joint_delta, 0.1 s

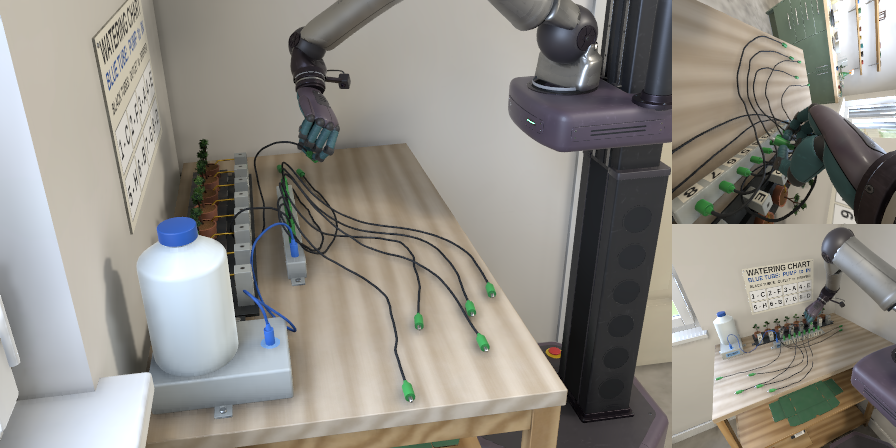R joints -19 57 -44 85 -101 -85 2, 593 56 994, 43 20 -88, -49 87 -4, 1, tips 18 35 106, 18 57 108, 7 45 62, -10 44 56, -22 42 51. Torso joints 775. Base. Camera 682 1354 1493, -9 -89 -44, -99 13 -5

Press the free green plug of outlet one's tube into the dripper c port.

R467481562549682626439499t502516491i504484489m500500500r500500500l500500500 B500500500
